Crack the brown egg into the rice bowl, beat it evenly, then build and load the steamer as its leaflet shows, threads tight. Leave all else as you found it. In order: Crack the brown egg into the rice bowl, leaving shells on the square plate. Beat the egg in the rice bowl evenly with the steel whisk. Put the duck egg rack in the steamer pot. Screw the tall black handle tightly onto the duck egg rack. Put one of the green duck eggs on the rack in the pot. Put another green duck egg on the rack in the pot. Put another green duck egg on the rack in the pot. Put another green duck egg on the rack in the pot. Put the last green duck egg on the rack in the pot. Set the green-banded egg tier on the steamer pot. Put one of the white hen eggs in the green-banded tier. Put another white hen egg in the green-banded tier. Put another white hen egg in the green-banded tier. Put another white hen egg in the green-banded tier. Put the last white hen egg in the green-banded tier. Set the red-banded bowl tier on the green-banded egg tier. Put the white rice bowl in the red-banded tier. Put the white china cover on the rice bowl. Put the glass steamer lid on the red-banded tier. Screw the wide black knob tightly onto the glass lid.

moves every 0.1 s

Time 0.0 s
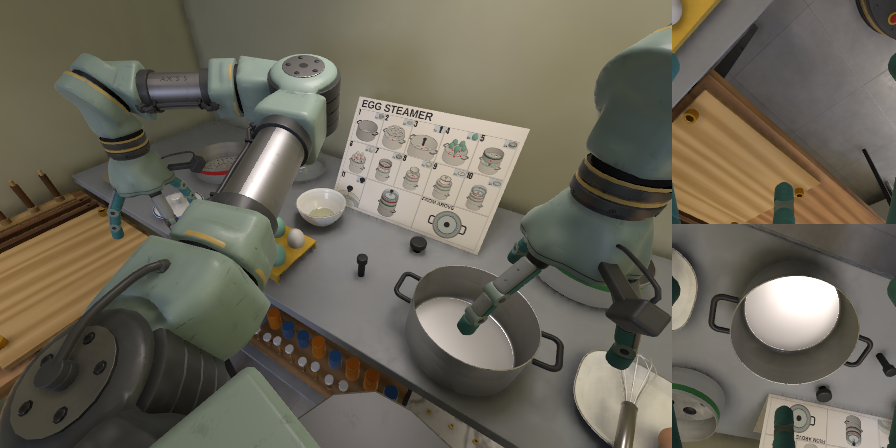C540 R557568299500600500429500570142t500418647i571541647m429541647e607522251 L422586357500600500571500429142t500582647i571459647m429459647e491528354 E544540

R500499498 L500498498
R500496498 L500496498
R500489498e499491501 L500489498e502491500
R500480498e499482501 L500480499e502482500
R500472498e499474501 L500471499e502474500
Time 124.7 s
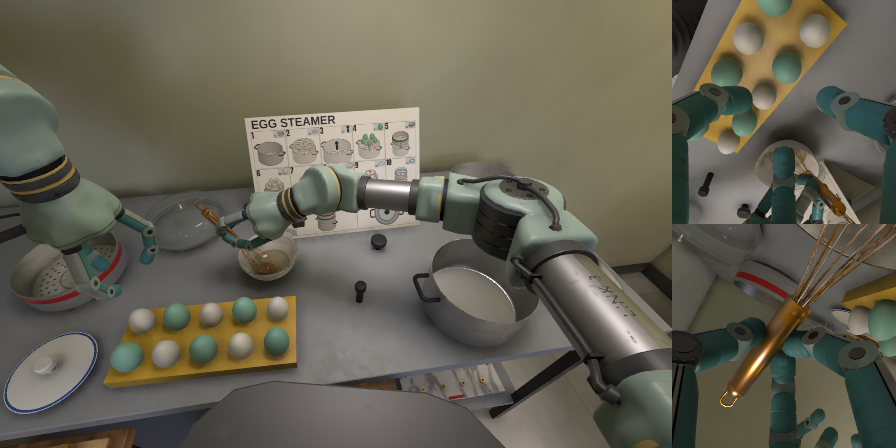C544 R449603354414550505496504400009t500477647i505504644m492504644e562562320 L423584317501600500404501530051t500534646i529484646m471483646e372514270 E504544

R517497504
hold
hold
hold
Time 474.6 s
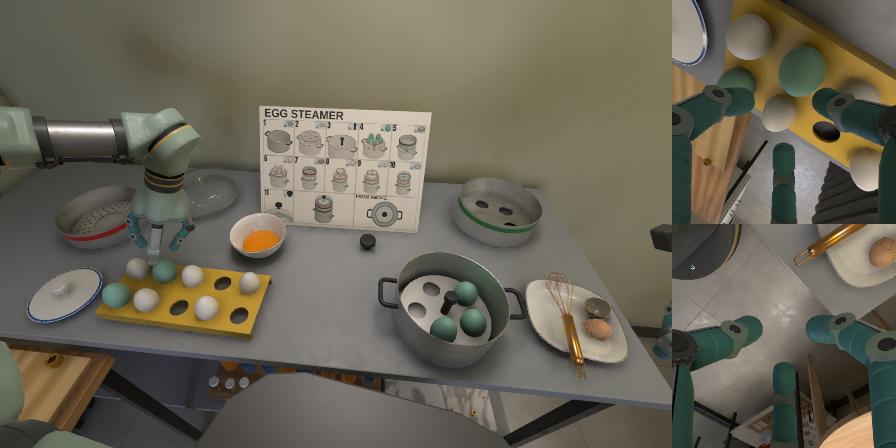C544 R606583288500600500598500518036t500474646i522513647m478513647e643527228 L412608348462591480562540567046t500531647i527484647m473484646e387533312 E514544

L497524503
L495533502
L494533500
L494529497
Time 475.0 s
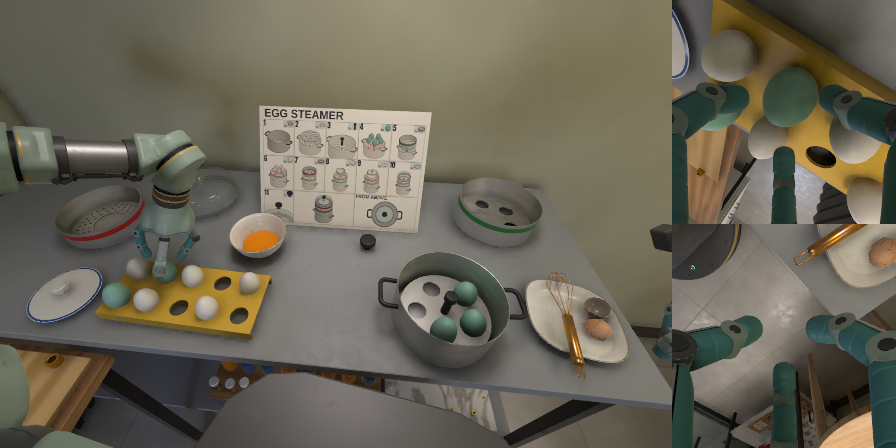C544 R606583288500600500598500518036t500474646i522513647m478513647e643527228 L411619349462590480562541567055t500536647i531482647m470482647e388538313 E514544

L495523497
L497514497
hold
hold
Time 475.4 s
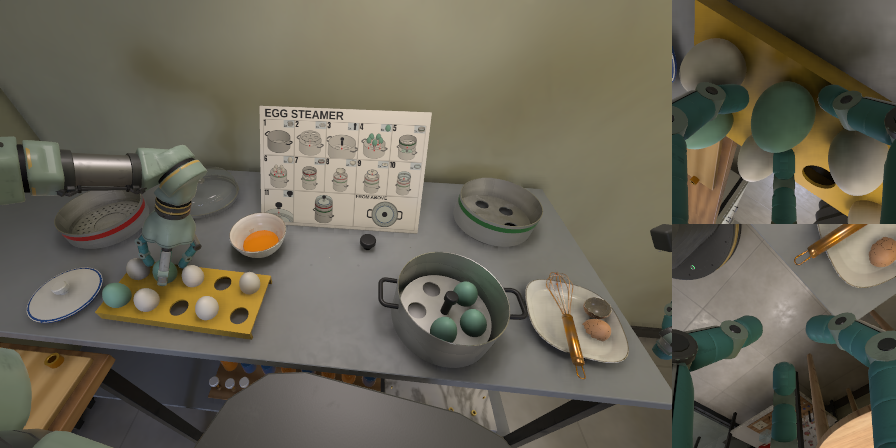C544 R606583288500600500598500518036t500474646i522513647m478513647e643527228 L410624349463591480562540567055t500535647i531482647m469482647e388542313 E514544

hold
Lt500495500i495503500m504502500
hold
Lt500495500m504502500
Lt500495500i495503500m504502500
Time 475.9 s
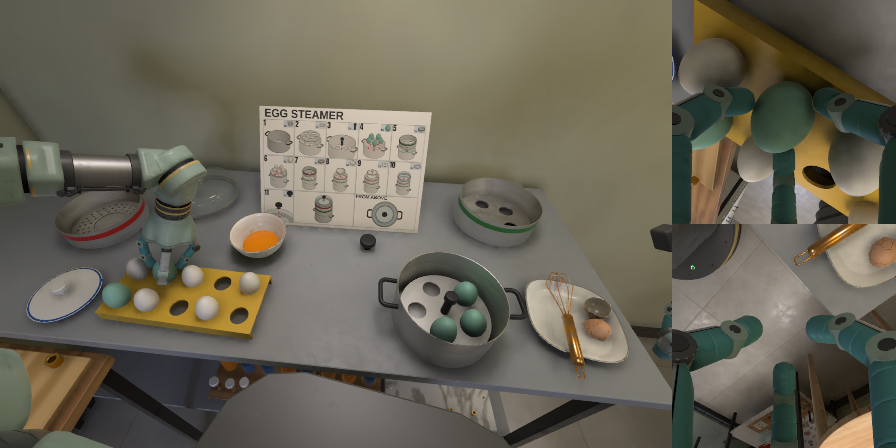C544 R606583288500600500598500518036t500474646i522513647m478513647e643527228 L410624349463591480562540567046t500531647i527484647m473484646e387542313 E514544

Lt500495500i495503500m504502500
Lt500495500i498501500m504502500
Lt500500499i500500499m501501500
Lt500496498i494504497m504503498
